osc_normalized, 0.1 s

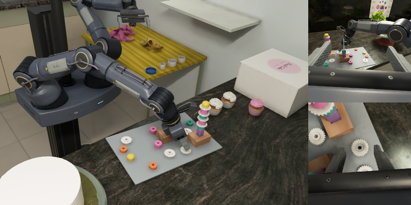R 701 74 61, 25 40 -88, 84 -54 0, 55. L 249 215 351, 82 -56 -7, -57 -82 -1, 110. Camera 1161 -596 786, -56 60 -57, 70 71 6

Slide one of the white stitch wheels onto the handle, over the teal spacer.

[0.008, 0.017, -0.035, 0.000, 0.000, 0.000, 0.00, 0.000, 0.000, 0.000, 0.000, 0.000, 0.000, -1.00]
